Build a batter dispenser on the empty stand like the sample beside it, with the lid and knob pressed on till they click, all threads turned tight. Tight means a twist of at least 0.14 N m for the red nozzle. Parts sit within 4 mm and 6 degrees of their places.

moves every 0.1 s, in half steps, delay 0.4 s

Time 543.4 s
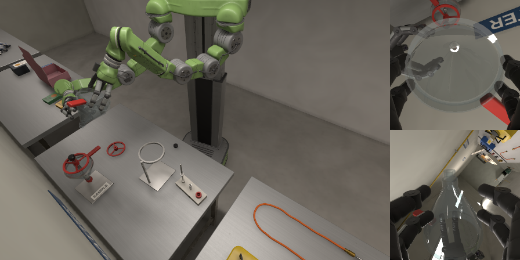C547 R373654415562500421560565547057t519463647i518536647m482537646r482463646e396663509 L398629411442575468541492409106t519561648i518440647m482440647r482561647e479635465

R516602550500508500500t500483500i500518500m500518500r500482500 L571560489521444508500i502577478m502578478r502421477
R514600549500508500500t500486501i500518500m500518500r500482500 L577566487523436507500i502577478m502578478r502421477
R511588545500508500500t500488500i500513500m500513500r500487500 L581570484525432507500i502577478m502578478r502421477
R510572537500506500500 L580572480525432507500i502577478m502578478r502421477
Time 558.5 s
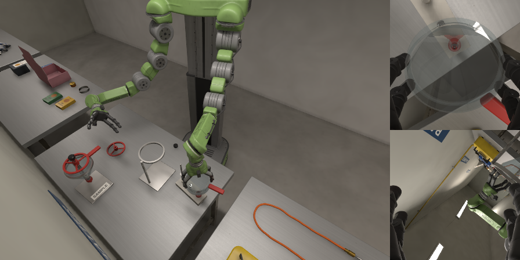C547 R375697439552500414565565539126t519426647i518574647m482574647r482426647e410688530 L496725373501600501595499532106t520561647i518440647m482440647r482561647e519668446

L504498503500388500500
L504502503500430500500
L502508502500472500500
L500514502
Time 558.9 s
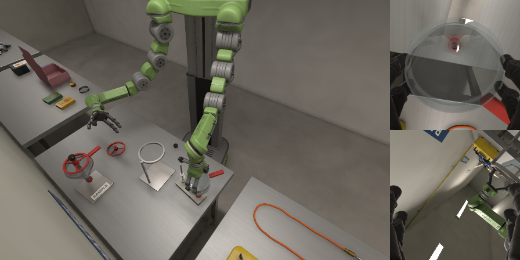C547 R375697439552500414565565539126t519426647i518574647m482574647r482426647e410688530 L496725373500600501537499593106t520561647i518440647m482440647r482561647e520668446

L500516502
L502510504
Lm500577478
hold
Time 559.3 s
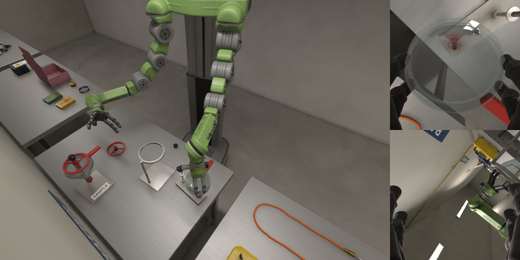C547 R375697439552500414565565539126t519426647i518574647m482574647r482426647e410688530 L496726373500600501485499599106t520561647i518440647m482440647r482561647e520669446

hold
L502512504500548500500
L502514504500596500500
L502514504500620500500
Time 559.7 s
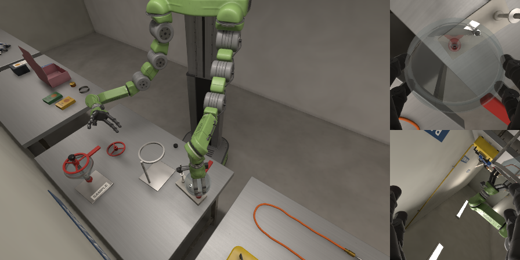C547 R375697439552500414565565539126t519426647i518574647m482574647r482426647e410688530 L496727372500600501484499599106t520561647i518440647m482440647r482561647e520669445

L502514504500622500500
L502514504500622500500
L502514504500622500500
L503514506500622500500
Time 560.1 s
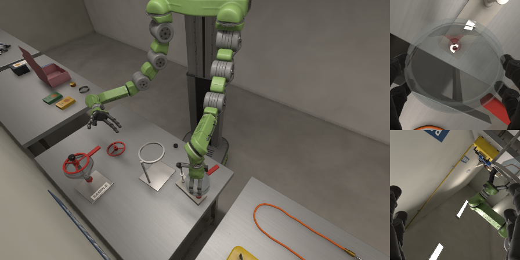C547 R375697439552500414565565539126t519426647i518574647m482574647r482426647e410688530 L496728372500600501526499597106t520561647i518440647m482440647r482561647e520668445

L503514506500622500500
L503514506500622500500
L503514506500622502500
L503514508500622500500
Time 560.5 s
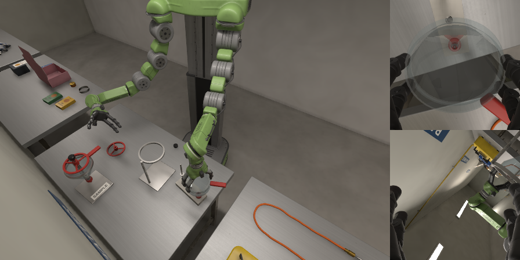C547 R375697439552500414565565539126t519426647i518574647m482574647r482426647e410688530 L496728372501600501590499543106t520561647i518440647m482440647r482561647e519667445

L503514508500622500500
L503514506502622500500
Re498496498 L505514505502622500500e502510502
L505514505500620500500
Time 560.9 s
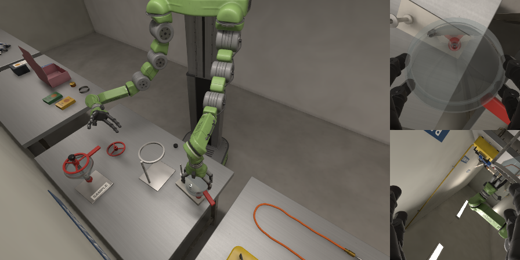C547 R375697439552500414565565539126t519426647i518574647m482574647r482426647e410688530 L496728372501600499592499460106t520561647i518440647m482440647r482561647e519668446

L505514505500620500500
L505514505500622500500
L505514505500622500500
L505514505500622500500
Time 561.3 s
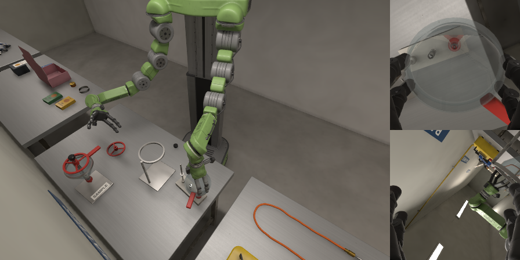C547 R375697439552500414565565539126t519426647i518574647m482574647r482426647e410688530 L496728373501600499530499405106t520561647i518440647m482440647r482561647e519668446

L504514503500622500500
L504514503500622500500
L504512503500614500500
L505500505500574502500
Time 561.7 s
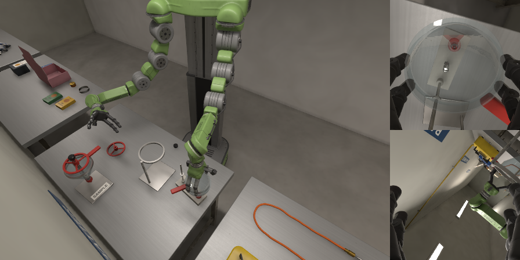C547 R375697439552500414565565539126t519426647i518574647m482574647r482426647e410688530 L496728373500600499448499415106t520561647i518440647m482440647r482561647e520669447

L505488505500522502500
L502486504500458500500
L502486502500410500500
L500492504500386500500
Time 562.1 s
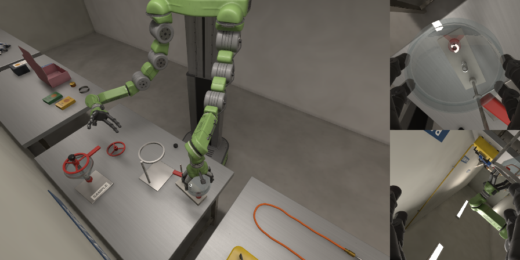C547 R375697439552500414565565539126t519426647i518574647m482574647r482426647e410688530 L496728373499600499402499479106t520561647i518440647m482440647r482561647e520667447

L500496504500380500500
L500498504500382500500
L502498502500382500500
L502498502500382500500
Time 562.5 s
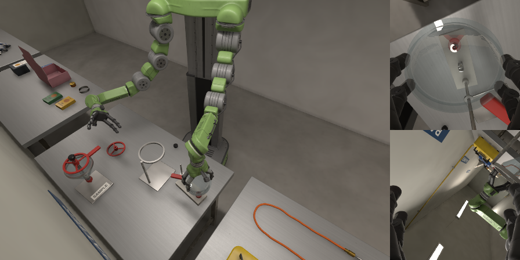C547 R375697438552500414565565539126t519426647i518574647m482574647r482426647e410688530 L496726373499600499416499445106t520561647i518440647m482440647r482561647e520668447

L500498502500380500500
L500498502500380500500
L500498502500382500500
L502498502500382500500
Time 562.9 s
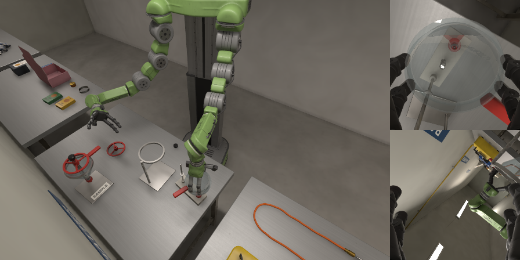C547 R375697439552500414565565539126t519426647i518574647m482574647r482426647e410688530 L496726373500600499486499401106t520561647i518440647m482440647r482561647e520669447

L502496502500380500500
L502498502500380500500
L502496502498382500500
L502498504498382500500
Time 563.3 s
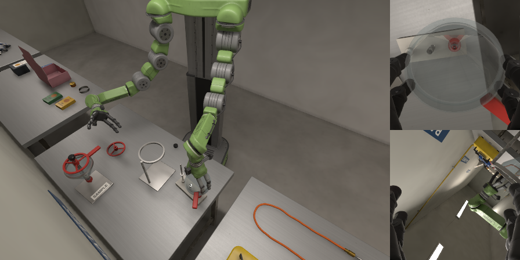C547 R375697439552500414565565539126t519426647i518574647m482574647r482426647e410688530 L496726373501600499566499425106t520561647i518440647m482440647r482561647e519669447

L502498502500382500500
L502498502500380500500
L504496502500380500500
L504498503500382500500
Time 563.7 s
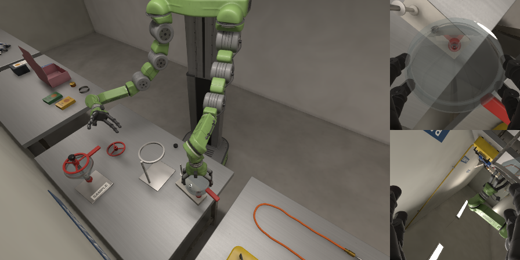C547 R375697439552500414565565539126t519426647i518574647m482574647r482426647e410688530 L496726373501600500600499501105t520561647i518440647m482440647r482561647e519669446

L502496502498382500500
L502498502498380500500
L502500504500388502500
L502502502500428502500
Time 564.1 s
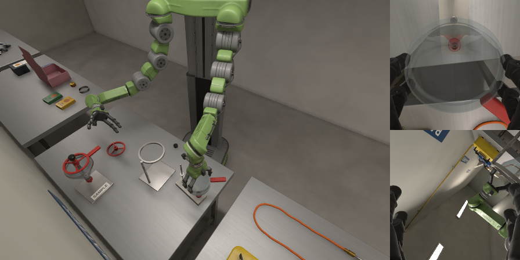C547 R375697439552500414565565539126t519426647i518574647m482574647r482426647e410688530 L496726373501600502565498576105t520561647i518440647m482440647r482561647e519669446

L502506504
L502512504
L502518504
hold
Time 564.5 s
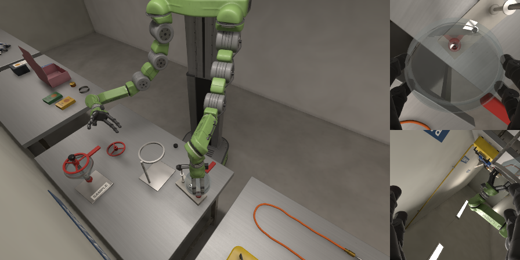C547 R375697439552500414565565539126t519426647i518574647m482574647r482426647e410688530 L496727373499600501490499599105t520561647i518440647m482440647r482561647e520669446

L504514503
hold
hold
L504514503500548500500
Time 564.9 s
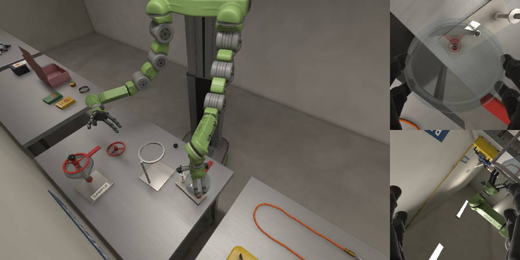C547 R375697439552500414565565539126t519426647i518574647m482574647r482426647e410688530 L496728373499600501485499599105t520561647i518440647m482440647r482561647e520669446

L504514503500596500500
L502514504500618498500
L502516504500622500500
L502516504500622500500
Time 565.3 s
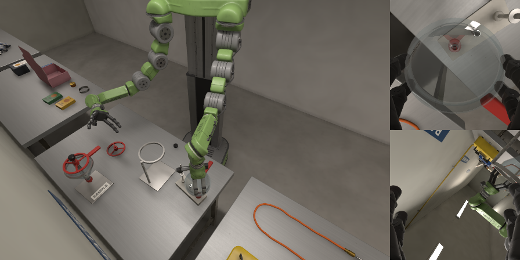C547 R375697439552500414565565539126t519426647i518574647m482574647r482426647e410688530 L496728372499600501487499599105t520561647i518440647m482440647r482561647e520669445

L503516506500622500500
L503516506500622500500
L503516506500622500500
L503516506500622500500
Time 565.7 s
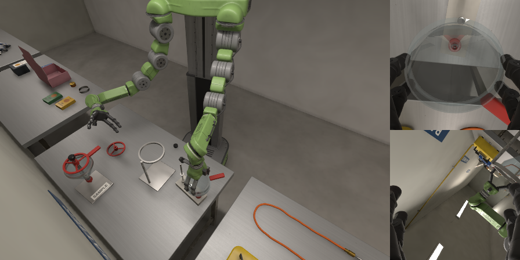C547 R375697439552500414565565539126t519426647i518574647m482574647r482426647e410688530 L496728372500600501564499577106t520561647i518440647m482440647r482561647e519668445

L505516505500620500500
L505516505500622500500
L505516505500622500500
L505516505500622500500
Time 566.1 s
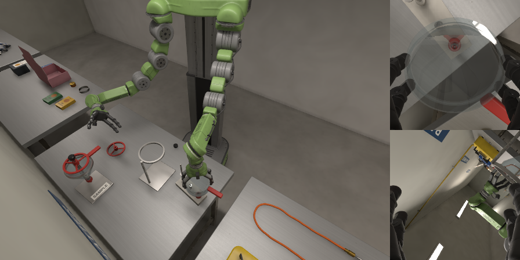C547 R375697439552500414565565539126t519426647i518574647m482574647r482426647e410688530 L495728372501600500600499502106t520561647i518440647m482440647r482561647e519668445

L505516505500620500500t498447494i501577478m501577478r501422478
L505516505500622498500
L505516505500622498500
L505516505500622500500
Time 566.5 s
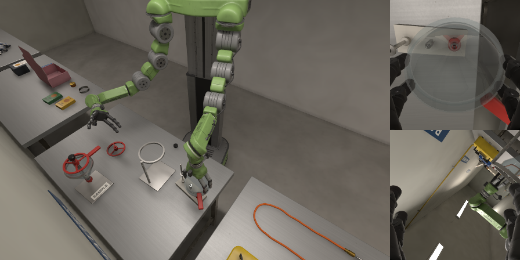C547 R375697439552500414565565539126t519426647i518574647m482574647r482426647e410688530 L495728372500600499567499426106t520561647i518440647m482440647r482561647e519668446

L504516503500622500500
L504516503500622500500
L504514503500622500500
L505516505500620500500
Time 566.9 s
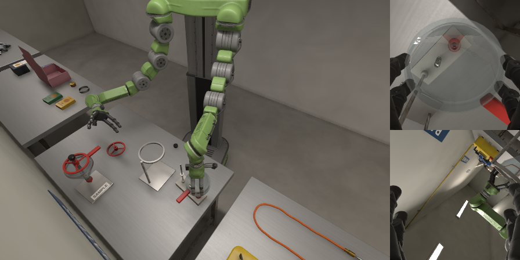C547 R375697439552500414565565539126t519426647i518574647m482574647r482426647e410688530 L496728373500600499487499401106t520561647i518440647m482439647r482561647e520668447

L504512503500612500500
L505500505500574502500
L505488505500526502500
L504486503500470500500
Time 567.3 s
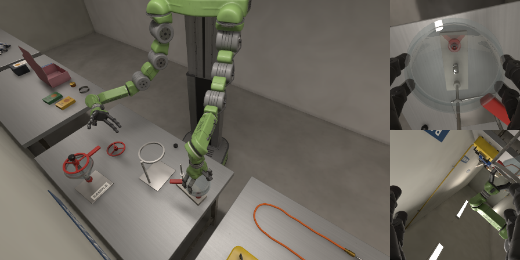C547 R375697439552500414565565539126t519426647i518574647m482574647r482426647e410688530 L496729373499600499417499445106t520561647i518440647m482439647r482561647e520667446

L502488502500430500500
L501494506500412500500
L500496504500408500500
L502500504500408500500
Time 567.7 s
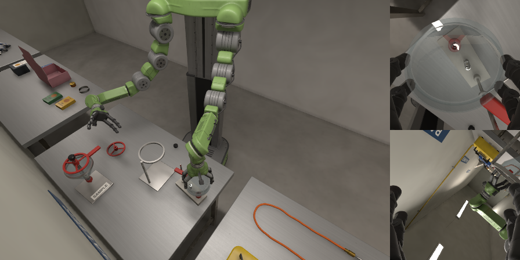C547 R375697438552500414565565540126t519426647i518574647m482574647r482426647e410688530 L496728373499600500402499481106t520561647i518440647m482440647r482561647e520666447

L502500502500414500500
L502502502500444500500
L500506502
L500520504
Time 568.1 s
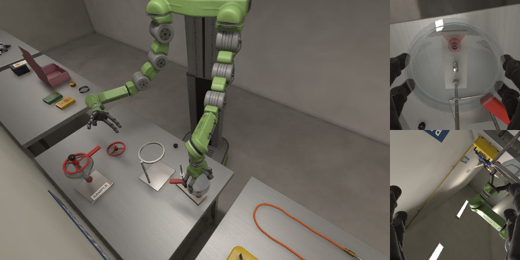C547 R375697439552500414565565539126t519426647i518574647m482574647r482426647e410688530 L496727373499600499431499427106t520561647i518440647m482440647r482561647e520667447

L502530504500500500500
L502540504
L502552504
L504554503
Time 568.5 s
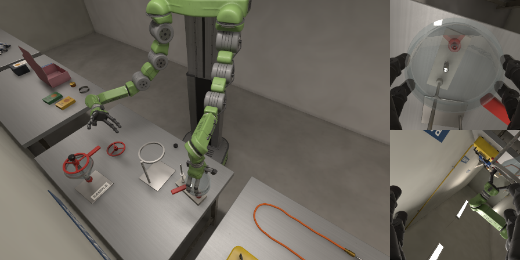C547 R375697439552500414565565539126t519426647i518574647m482574647r482426647e410688530 L496728373500600499459499409106t520561647i518440647m482440647r482561647e520668447

hold
hold
L505554505
L505554507500508502500
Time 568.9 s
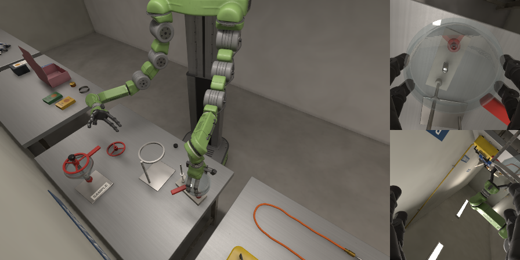C547 R375696440552500414565565539126t519426647i518574647m482574647r482426647e410688530 L496729373500600498459498409106t520561647i518439646m482439646r482561647e519666446

L505554507500538502500
L505556507500572500500
L505556507500590500500
L505556507502594502500
